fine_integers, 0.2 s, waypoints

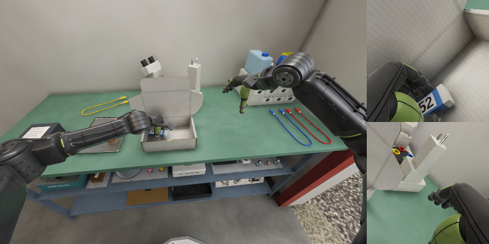R 544 -253 211, 20 7 -98, 94 26 21, 96, tips 15 -12 123, 21 106 124, 4 106 125, -13 107 122, -28 104 102. L 569 56 31, 13 -3 -99, -96 24 -13, 28, tips 16 -26 124, 21 -69 125, 4 -69 125, -12 -68 121, -28 -66 109. Base. Camera 106 -10 516, 73 -8 -68, -10 -99 0
54439,-25315,21074,18239,23960,2655,9600,1500,-1207,12306,2111,10569,12422,395,10637,12531,-1254,10674,12161,-2815,10440,10220,56931,5574,3114,-18852,24043,-1581,2780,1578,-2584,12362,2081,-6877,12531,388,-6852,12484,-1238,-6785,12129,-2762,-6626,10922,0,0,0

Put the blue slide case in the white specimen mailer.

54435,-25333,21077,18235,23954,2647,9600,1492,-1200,12307,2112,10562,12425,393,10631,12533,-1256,10666,12164,-2815,10434,10224,56664,4008,4388,-18835,24057,-1596,1321,1571,-3757,12067,2024,-6059,12342,394,-6494,12389,-1197,-6646,12117,-2753,-6618,10922,-2,-1,-1
